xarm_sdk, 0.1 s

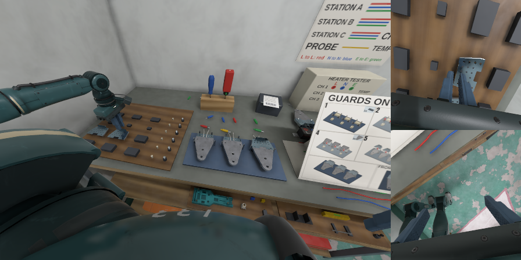R 346 -319 110, 0 0 -100, 0 -100 0, 110. L 325 566 56, 1 1 -100, -96 -29 -1, 12. Base. Head 29 43. Camera 101 41 451, 64 36 -68, 49 -87 0
right.set_servo_cartesian([345.9, -319.5, 109.5, 180.0, -0.1, -0.1])
right.set_gripper_position(850)
left.set_servo_cartesian([325.2, 566.1, 55.7, -179.3, 0.3, -73.3])
left.set_gripper_position(93)
base.move(0.0, 0.0, 0.0)
head.move(29.4, 43.0)

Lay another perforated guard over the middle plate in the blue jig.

right.set_servo_cartesian([345.9, -319.6, 109.3, 180.0, -0.1, -0.1])
left.set_servo_cartesian([325.3, 565.6, 47.6, -179.3, 0.3, -73.3])
